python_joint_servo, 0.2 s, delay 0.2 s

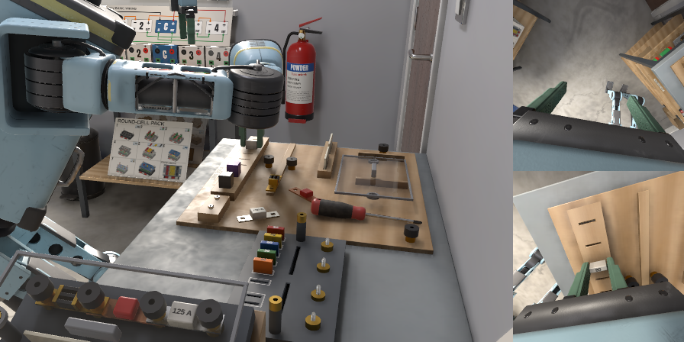R joints 115 21 -85 100 -96 93 20, 486 -49 845, 1 0 -100, 85 -52 1, 31. L joints 13 120 35 113 121 -90 37, 418 369 1046, 0 0 -100, 0 -100 0, 110. Torso joints 342. Base. Camera 128 -1147 1255, 29 87 -39, 95 -32 0
right.servo_j([2.002, 0.367, -1.488, 1.747, -1.679, 1.630, 0.349])
right.gripper.move(0.031)
left.servo_j([0.226, 2.095, 0.602, 1.968, 2.112, -1.573, 0.640])
left.gripper.move(0.110)
torso.move(0.342)
base.move(0.000, 0.000, 0.000)

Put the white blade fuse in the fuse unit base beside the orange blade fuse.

right.servo_j([2.014, 0.367, -1.480, 1.750, -1.670, 1.641, 0.353])
right.gripper.move(0.000)
